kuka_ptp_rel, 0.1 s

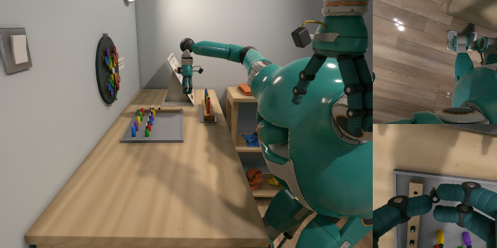R joints -48 77 82 100 -80 97 83, 256 -624 115, 4 2 -100, 5 100 3, 2, tips 0 -11 129, 12 10 131, -12 5 129. L joints 170 105 -82 130 -34 116 -17, 242 285 309, 0 0 -100, 0 -100 0, 126, tips 0 75 145, 12 -74 147, -12 -74 147. Torso joints 360. Base. Camera 580 645 441, -23 -91 -35, -97 25 0

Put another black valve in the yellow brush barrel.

R: PTP_REL {A1 -0.78, A2 -2.05, A3 2.45, A4 2.29, A5 0.56, A6 1.46, A7 6.52}
R: GRIP(0.0)
